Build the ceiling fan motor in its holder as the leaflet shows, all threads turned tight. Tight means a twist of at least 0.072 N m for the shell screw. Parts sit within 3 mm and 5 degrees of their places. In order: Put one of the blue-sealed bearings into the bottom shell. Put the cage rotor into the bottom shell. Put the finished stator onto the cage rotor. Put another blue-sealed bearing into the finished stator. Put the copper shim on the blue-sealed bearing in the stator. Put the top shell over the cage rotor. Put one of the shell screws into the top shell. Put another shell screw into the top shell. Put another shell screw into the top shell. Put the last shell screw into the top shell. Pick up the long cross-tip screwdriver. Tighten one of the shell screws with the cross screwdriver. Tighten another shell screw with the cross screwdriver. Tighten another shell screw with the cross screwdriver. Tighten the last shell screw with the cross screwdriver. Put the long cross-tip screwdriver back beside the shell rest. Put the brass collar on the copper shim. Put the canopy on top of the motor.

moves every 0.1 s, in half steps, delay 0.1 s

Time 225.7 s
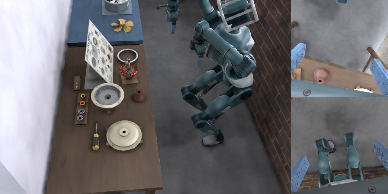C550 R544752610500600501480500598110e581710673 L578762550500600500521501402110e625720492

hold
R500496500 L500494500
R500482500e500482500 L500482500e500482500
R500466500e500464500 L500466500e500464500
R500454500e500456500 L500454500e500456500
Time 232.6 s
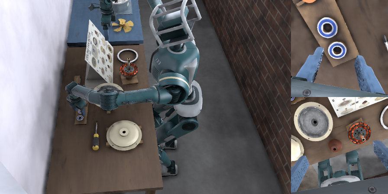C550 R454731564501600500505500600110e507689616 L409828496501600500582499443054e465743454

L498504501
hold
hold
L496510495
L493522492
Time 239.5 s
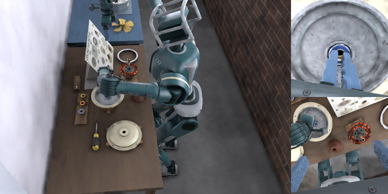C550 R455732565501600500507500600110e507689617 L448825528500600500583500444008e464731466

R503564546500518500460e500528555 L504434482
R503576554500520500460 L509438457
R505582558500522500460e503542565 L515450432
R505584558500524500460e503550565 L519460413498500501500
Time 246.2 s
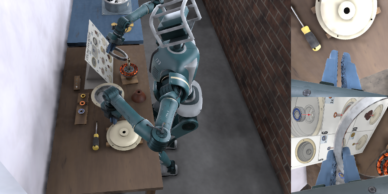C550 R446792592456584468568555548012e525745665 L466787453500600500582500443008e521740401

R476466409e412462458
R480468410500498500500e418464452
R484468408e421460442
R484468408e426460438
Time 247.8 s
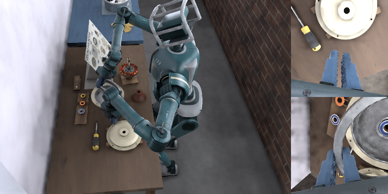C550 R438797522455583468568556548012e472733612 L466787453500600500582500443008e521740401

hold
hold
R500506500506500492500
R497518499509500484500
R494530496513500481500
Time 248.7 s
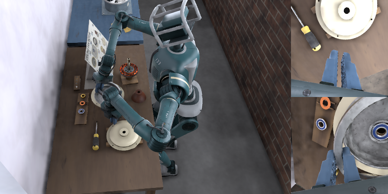C550 R437806521470593478575538554012e469737604 L466787453500600500582500443008e521740401

R497532497514500480500
R497530497513500483500
R497526497511500484500
R499520498511500484500
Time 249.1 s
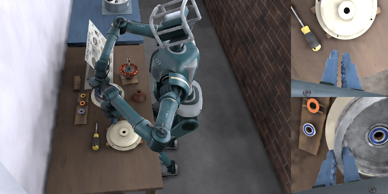C550 R435814520482597486579523557012e468741597 L466787453500600500582500443008e521740401

R500514500510500486500
R500506500
R501498502503500497500
R503496501
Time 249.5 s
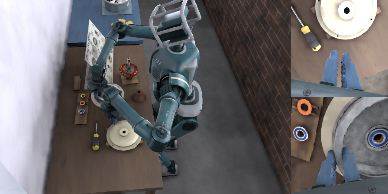C550 R435818519490599492581513558012e467745592 L466787453500600500582500443008e521740401

hold
R502496499503500497500
R502500499504500494500
R502504499504500492500
R503504501506500492500
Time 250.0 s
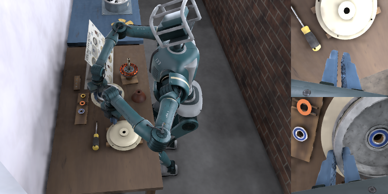C550 R435818519491599493581512558012e467745591 L466787453500600500582500443008e521740401

R503504501506500494500
R500506500506500494500
R500506500506500492500
R501506502
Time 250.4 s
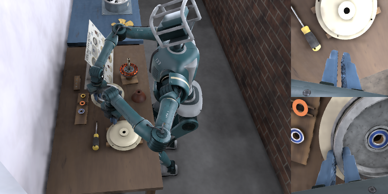C550 R435821519495600496581506558012e467747588 L466787453500600500582500443008e521740401

R503506501504500494500
R502506499
R502506499
R500496500
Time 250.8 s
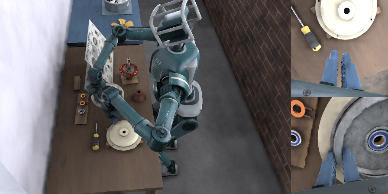C550 R435822519497600498581503558012e467748586 L466787453500600500582500443008e521740401

hold
hold
hold
hold
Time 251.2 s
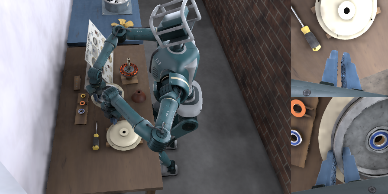C550 R435822519497600498581503558012e467748586 L466787453500600500582500443008e521740401

hold
R503496501501500497509
hold
hold
hold
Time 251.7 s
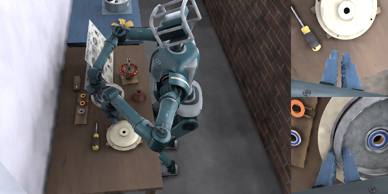C550 R435822519499600499581502558012e467748586 L466787453500600500582500443008e521740401

hold
R500496500501500497500
hold
hold
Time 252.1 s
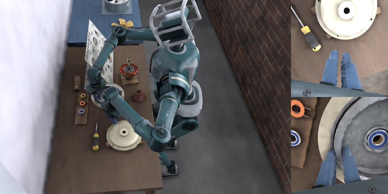C550 R435821519500600499581501558012e467748585 L466787453500600500582500443008e521740401

hold
R500498500500500500513
R500502500499500503500
hold
hold
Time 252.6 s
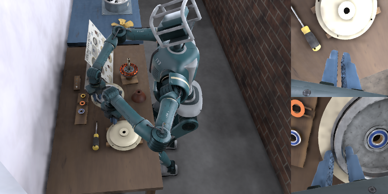C550 R435821519500600499581501558021e467748585 L466787453500600500582500443008e521740401

hold
hold
R503490501499500503500
R504476505
R511458515
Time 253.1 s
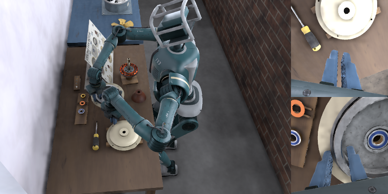C550 R435821519498600498581502558025e467748586 L466787453500600500582500443008e521740401

R522446528500498500510
R536450549500496500500
R548460566501494497500
R553464575501494497500
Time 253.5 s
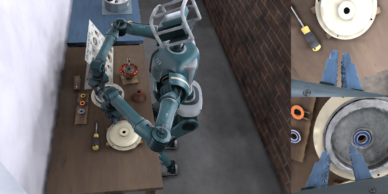C550 R439812524497600498581503559033e468740596 L466787453500600500582500443008e521740401

R554464579500494500500
R556466578502494499500
R556468578501494497500
R556468578501494497500e544472580
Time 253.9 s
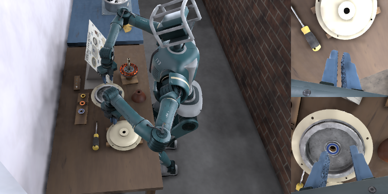C550 R452803543497600498578503563035e473734615 L466787453500600500582500443008e521740401

R557466580502494499500e550476578
R557466580502494499500e554486579
R556466578501494497500e560490577
R556466578501494497500
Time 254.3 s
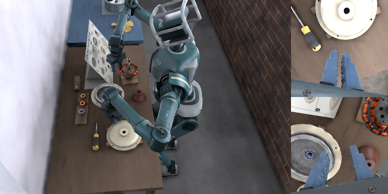C550 R464795560498600498575503567035e484730633 L466787453500600500582500443008e521740401

R554468579502494499500
R550474574502494499500
R545482565501494497500
R532496546501496497500
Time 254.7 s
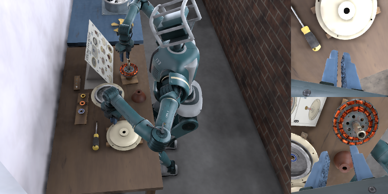C550 R476788577498600498571503570035e499730650 L466787453500600500582500443008e521740401

R518508528
R508510512
hold
R500500500
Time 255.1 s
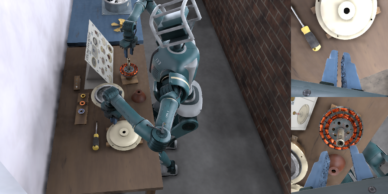C550 R481789584499600499570502571035e507733656 L466787453500600500582500443008e521740401

hold
R498502501502498499500
R497512503
R497524505501500497500
R497536505501500497500e496510499
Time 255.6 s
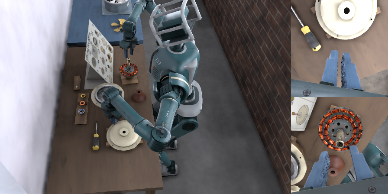C550 R480790584499600500570501572035e506733655 L466787453500600500582500443008e521740401

R497546503e496510501
R498548501
R500546500
R500540500
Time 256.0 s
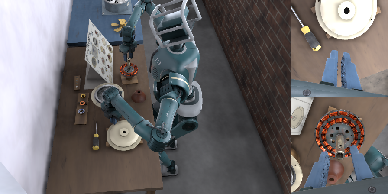C550 R480799585500600500570499572035e505736655 L466787453500600500582500443008e521740401

R500530500
R500514500
hold
R500500500
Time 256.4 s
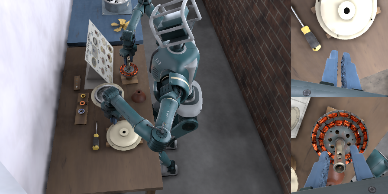C550 R480806585500600500570499572035e504739655 L466787453500600500582500443008e521740401

hold
R500500500500500500464
hold
hold
hold
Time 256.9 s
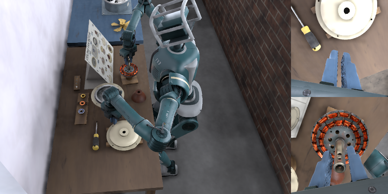C550 R480806585500600500570500572021e504739655 L466787453500600500582500443008e521740401

hold
hold
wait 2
R500484500
R500464500
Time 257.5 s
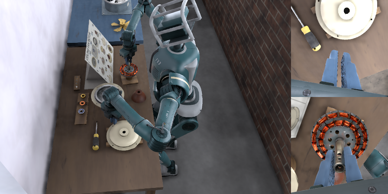C550 R480806585501600501569499572016e504739655 L466787453500600500582500443008e521740401

R499432498
R498402494
R489404479e492452482
R478426461e470454466
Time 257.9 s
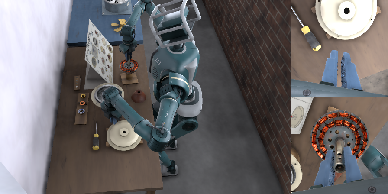C550 R480793585501600501570499572016e505735655 L466787453500600500582500443008e521740401

R464452438e446460446
R454468420e432464430
R451476411e431470420
R451478411e436474416
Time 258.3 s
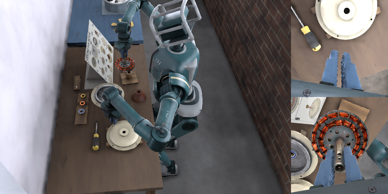C550 R473783572501600501570499572016e494726644 L466787453500600500582500443008e521740401

R451478411e444480415
R451480411e450486414
R451484411e455490412
R451488411e461494410
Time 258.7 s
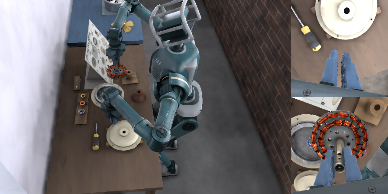C550 R463780555500600501570499572016e481722625 L466787453500600500582500443008e521740401

R452496415e468500412
R455502422e474506418
R467510446e482510441
R482512470e489510468
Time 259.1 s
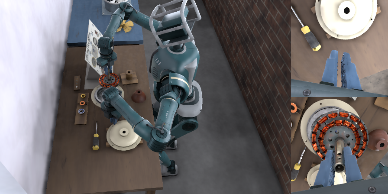C550 R452781534500600501570499572016e474723605 L466787453500600500582500443008e521740401

R492506490500500500500e496504487
Re501498496
hold
hold
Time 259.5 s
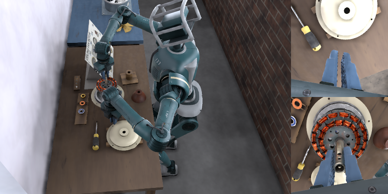C550 R449784530500600501569499572016e472724600 L466787453500600500582500443008e521740401

hold
hold
R502494499
R502496499
R500500500
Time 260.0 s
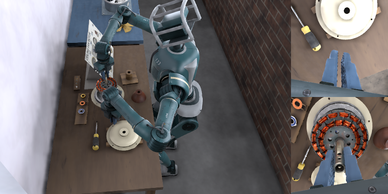C550 R449784530500600501570499572016e472724601 L466787453500600500582500443008e521740401

R500502500
R502502499
R503502501497500499500
R501502502
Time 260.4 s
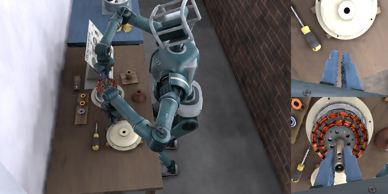C550 R449786530500600501569499572016e472725601 L466787453500600500582500443008e521740401

R501502502
R502502499
R502502499
R500502500
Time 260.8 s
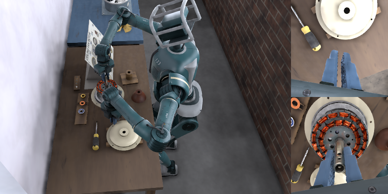C550 R449789530501600500569500572016e472727601 L466787453500600500582500443008e521740401

R501502502
R503502501
R502502499498500501500
R500502500
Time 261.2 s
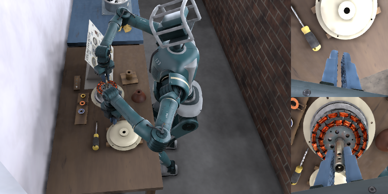C550 R449791530501600500569500572016e471728601 L466787453500600500582500443008e521740401

R500502500
R502504499
R502502499
R502502499
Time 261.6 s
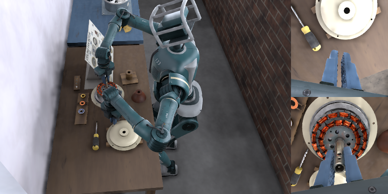C550 R449794530501600499570500572016e471729602 L466787453500600500582500443008e521740401

R500502500
R501502502
R501502502
R502502499
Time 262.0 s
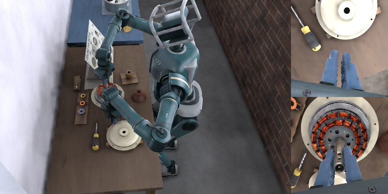C550 R449796530500600499569500572016e471731602 L466787453500600500582500443008e521740401

R502504499
R502504499
R500502500
R500500500
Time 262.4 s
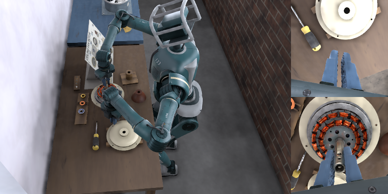C550 R449799530501600499569500572016e470732602 L466787453500600500582500443008e521740401

R500502500
R502502499
R502502499
R502502499
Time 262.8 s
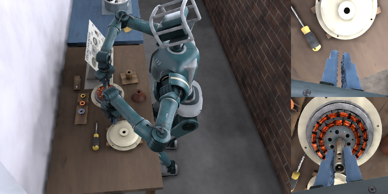C550 R449801530500600499569500572016e470733601 L466787453500600500582500443008e521740401

R502502499
R500502500
R500502500
R500502500
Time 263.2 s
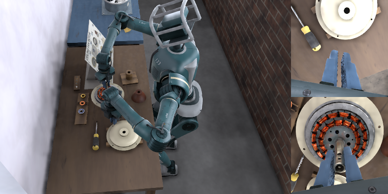C550 R449804530501600499569500572016e470734601 L466787453500600500582500443008e521740401

R502502499e499498498
R503502501e499498498
R501502502e499500498
R500500500e499502498
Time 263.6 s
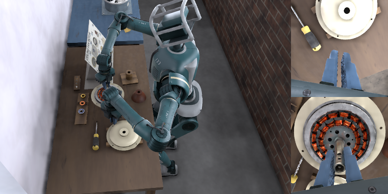C550 R449806530500600499569500572016e469735601 L466787453500600500582500443008e521740401

Re499500498
hold
hold
R500492500500500500500
hold
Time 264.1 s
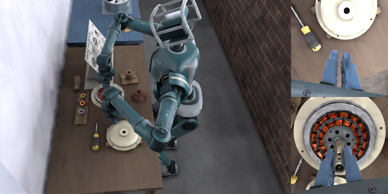C550 R449806530501600499569500572016e469735601 L466787453500600500582500443008e521740401

hold
hold
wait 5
R500500500500500500520
hold
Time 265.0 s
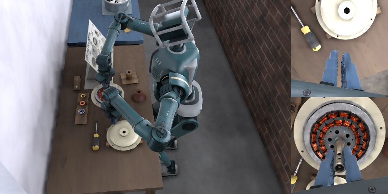C550 R449806530501600499569500572016e469735601 L466787453500600500582500443008e521740401

hold
R503502501
hold
hold
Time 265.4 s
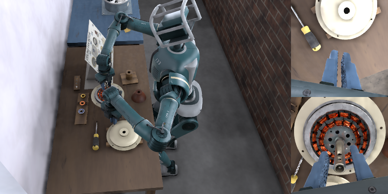C550 R449806530501600499569500572036e469735601 L466787453500600500582500443008e521740401

R500490500 L491506510
R500476500 L478514522
R499450504 L459526541
R501428508 L445538557500500500540
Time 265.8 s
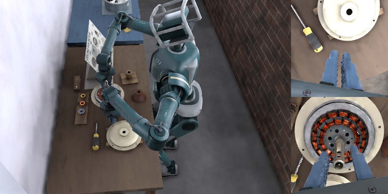C550 R449803530501600499569500572036e469734601 L464789455500600500582500443008e518738402

R502432525 L436544566502500499540
R503450546500500500500 L431546570502500499540
R501472571 L429546572501500502535
R502490594500500500500 L431546572501500502500e416488571
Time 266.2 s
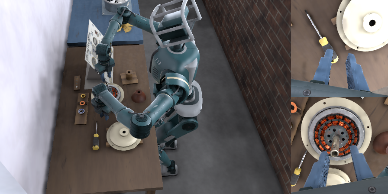C550 R449791534501600499569500572036e472728607 L452797466501600500583499444024e499730413

R503498602 L431546572e420498576
R504500604 L429546572e425512578
R504500604 L429548570e432522580
R504500604e552506578 L429548570e439528582
